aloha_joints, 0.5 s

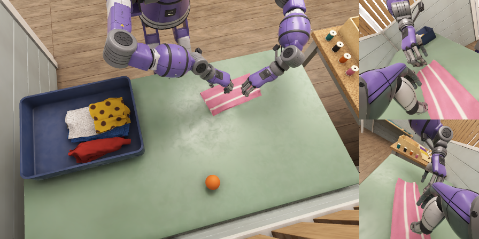R joints 129 13 -118 107 68 -27 40, 421 130 94, -3 5 -100, 34 94 4, 44, tips 15 18 124, 21 76 126, 4 76 126, -13 77 121. L joints 88 71 -70 96 120 -62 -69, 463 264 88, 2 -10 -99, -17 98 -11, 43, tips 15 -18 124, 21 -76 125, 4 -76 125, -12 -76 122. Torso joints 407. Base. Camera 897 -183 1040, -36 10 -93, 25 97 1
[1.529, 1.240, -1.215, 1.678, 2.087, -1.078, -1.208, 0.45, 0.015, -0.018, 0.124, 0.021, -0.076, 0.125, 0.004, -0.076, 0.125, -0.012, -0.076, 0.122, 2.255, 0.234, -2.065, 1.873, 1.189, -0.464, 0.705, 0.45, 0.015, 0.018, 0.124, 0.021, 0.076, 0.126, 0.004, 0.076, 0.126, -0.013, 0.077, 0.121, 0.407, 0.000, 0.000, 0.000]

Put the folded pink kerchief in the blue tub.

[1.556, 1.153, -1.263, 1.732, 1.929, -1.036, -1.045, 0.45, 0.015, -0.018, 0.124, 0.021, -0.075, 0.125, 0.004, -0.075, 0.125, -0.012, -0.076, 0.122, 2.156, 0.108, -2.011, 1.721, 1.582, -0.463, 0.040, 0.46, 0.015, 0.018, 0.124, 0.021, 0.076, 0.125, 0.004, 0.076, 0.125, -0.013, 0.077, 0.121, 0.407, 0.000, 0.000, 0.000]
